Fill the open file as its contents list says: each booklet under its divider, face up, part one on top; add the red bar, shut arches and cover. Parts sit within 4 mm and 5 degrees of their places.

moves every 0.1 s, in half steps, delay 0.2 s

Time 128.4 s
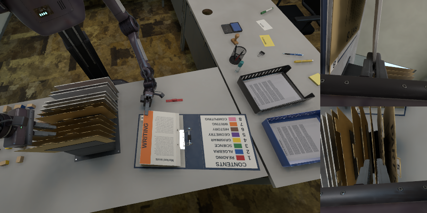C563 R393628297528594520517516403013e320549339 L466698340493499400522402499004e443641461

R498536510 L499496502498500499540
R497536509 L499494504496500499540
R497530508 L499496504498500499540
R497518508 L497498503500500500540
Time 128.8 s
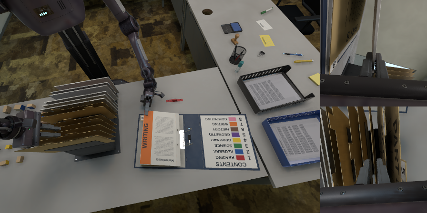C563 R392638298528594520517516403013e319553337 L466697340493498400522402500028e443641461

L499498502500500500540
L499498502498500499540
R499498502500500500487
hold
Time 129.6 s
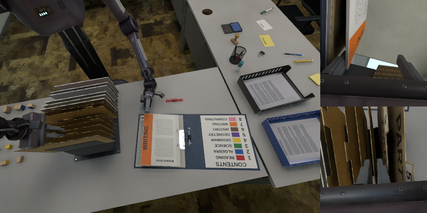C563 R392640299528594520517516403001e319555337 L466698340493498400521402500097e443641460

R499494504 L496496505
R500472500 L483496511500506500500
R501446498501500498500 L469498521500514500500
R508418496502500494500e513464511 L459498526500518500500
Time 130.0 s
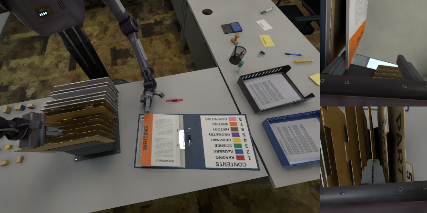C563 R392638298527594520517516403001e319554337 L465698341491498400521402500097e444641462

R513400494502502490500e516456514 L457494531500520500500
R522390491504502484500 L470480547497514501500
R532390493505502481500 L486470561497504503460
R544392495504504476500 L498450565494492506460
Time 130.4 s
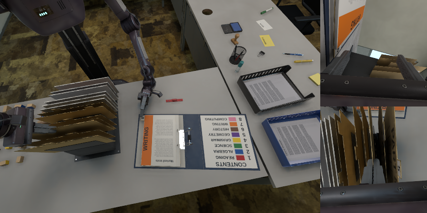C563 R395621297533592521517516403001e319545340 L457697346479498402521402498097e446640469

R554396498504506472500 L506430566488484510460
R563402503503506469500 L509418565484478514500
R568406505499506468500 L512414562482474515460
R577414511497508467500 L512412562482474515460
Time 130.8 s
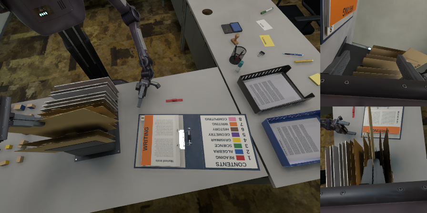C563 R407595295553582523517516403001e320542341 L457683362489490401528404507074e441639490

R583422517497510467500 L512414562482474515466
R592438521497514467500 L514414562482474515500
R599458525501518468500 L514416562482474515500
R599486527505524470500e502550484 L512418562482474515500
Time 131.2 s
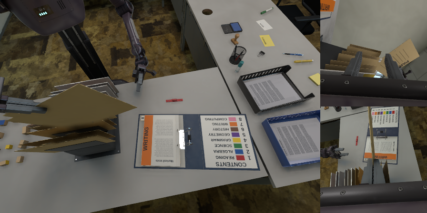C563 R426578298573567516513510401001e319546340 L460664376510478403535410525026e427636506

R595514526508528473500 L511424557483476513500
R587540525513530477500 L509440546488482510500
R580558525518530481500 L506460532491488507500
R575574529521530484500 L502480518494492504500
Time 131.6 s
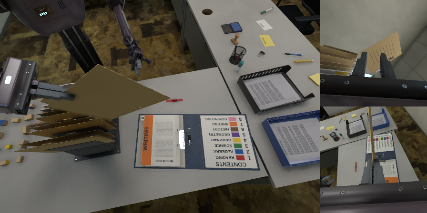C563 R445579303585552506498514401001e320558336 L462649386527470409538416539026e414632515

R567582533522530487500 L502492507
R559586538523528489500e532564501 L499498502
R552584544525526490500e535558504
R547584553529524491500e535560508
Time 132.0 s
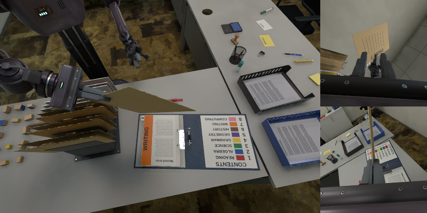C563 R462597310590542492476533409001e326573335 L463645389532468411538418543026e411631516

R542584560531522492500e534564512
R538578567531520492500e533564516
R531574573531518492500e527562518
R526568582532516493500e529558521
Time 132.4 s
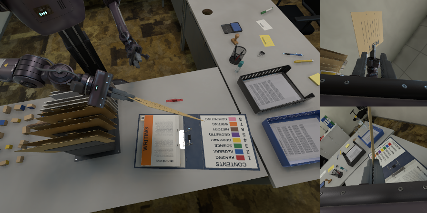C563 R471613321591540486465552422001e333586338 L463646390532468411538418543026e411631516

R521564588534512493500
R515552593535510491500
R510544591532508493500
R505530574524506494500e512536519
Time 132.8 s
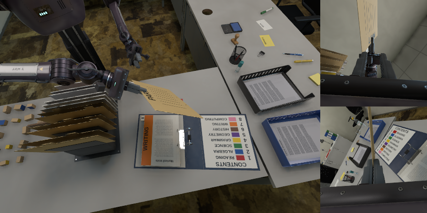C563 R477628339591539485460571442001e338599343 L463646390532468411538418543026e411631516

R502518554517502495500
R499508527510500497500
R498500510
hold
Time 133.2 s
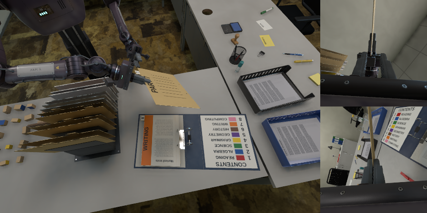C563 R479635353592538488461581456001e339605346 L463646390532468411538418543026e411631516

hold
R496498501
hold
L496500501
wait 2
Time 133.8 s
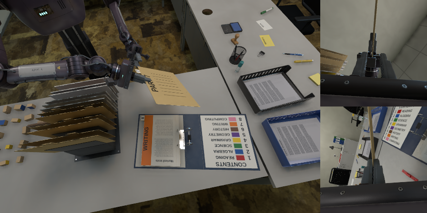C563 R479635353592538489461581457001e339605346 L463646390532468411538418543026e411631516

hold
L504492484
L508486467
L512482455
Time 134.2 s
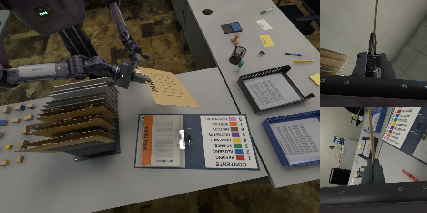C563 R479635353592538488461581457001e339605346 L463645387532468411538418543026e412632515

L513482453
L512482460
L509486469
L502492482
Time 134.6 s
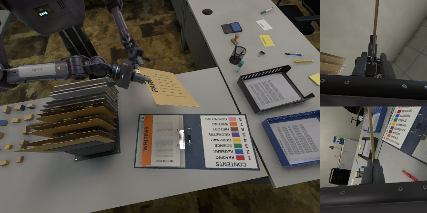C563 R479635353592538489461581457001e339605346 L467642378532467411538418543026e415636508

L498496495
hold
L497498501500500500474
L497498501
hold
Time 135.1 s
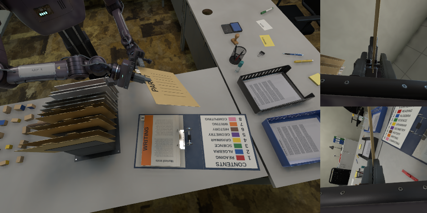C563 R479635353592538489461581457001e339605346 L467641376532468411538418543026e416637507

hold
hold
hold
R497498501500502500521
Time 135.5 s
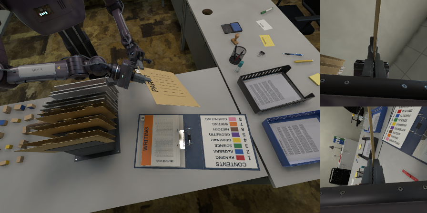C563 R479635353592538488461581457001e339605346 L467641376532468411539419543001e416637507

hold
hold
hold
hold
hold
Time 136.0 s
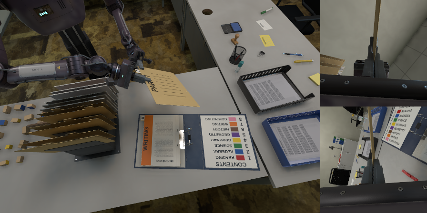C563 R479635353592538488461581457012e339605346 L467641376532468411539419543001e416637507

R496498501 L497498501
R487494500 L504502501
R475486498 L509504503
R464480493 L515508505
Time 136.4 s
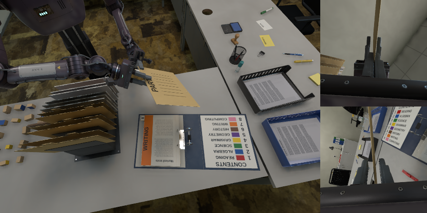C563 R478634353592538488461581457022e339605346 L468642376532468411539419543001e416637507

R460476494 L518512502501502498500
R466480494 L508528484505508493500
R478488496 L495544462510514489500
R490494498 L486560444516520486500
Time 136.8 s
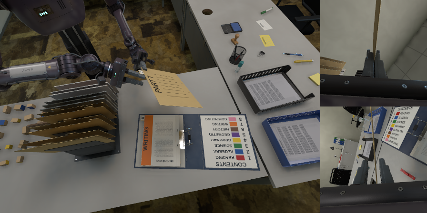C563 R470630352592538488461581457022e332605343 L471647374527469409538416539001e420638505

L483570434519526483500
L484574433521526482500
L483574434522526480500
L479576435519526481500
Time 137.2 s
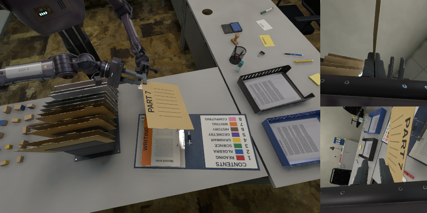C563 R470630352592538488461581457022e331604343 L468663359507481402533408520001e434640495

L476578436519524483500
R496498501 L473582439516520486500
L470578447512514490500
L469562461508508495500
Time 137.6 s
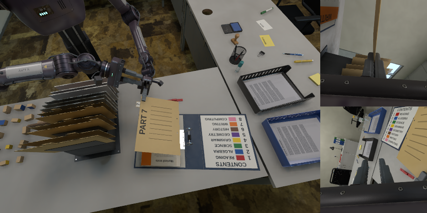C563 R470630352592538488461581457022e331604343 L463681345488494401524403503001e445640478

L475542476503504497500
L484520490
hold
hold
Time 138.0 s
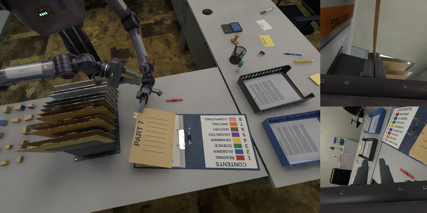C563 R470630352592538488461581457022e330604343 L459689340485497401522402500001e445640467

L499498502
hold
hold
R496496499
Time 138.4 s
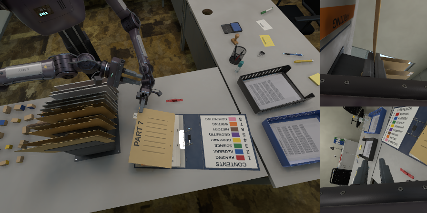C563 R470630352592538488461581457022e330604343 L460689341485497401522403500001e445640467

hold
hold
hold
R490504492497492503491e494488494 L510500502501496498500
R484508486492484505500e487480489 L521500501501492498500
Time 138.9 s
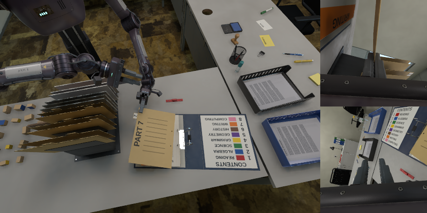C563 R470629351592538488461581457022e330604343 L459689340485497401522403500001e445640467

R476510479489478507500e484474486 L525502502501490498500
R468508478488472510500 L521502501500492500500
R459504477485470512500 L515504501500494500500
R454498479484470514500 L508506501
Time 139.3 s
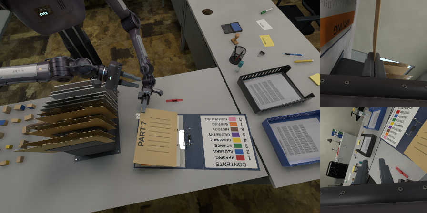C563 R465632347591542499464575445013e326599340 L465690341491498400522402500001e445641467

R449496482486470516500 L501510503
R446490485486470516500 L499510502
R442488490486470516500 L497514501
R439486491486470516500e484452490 L497518501
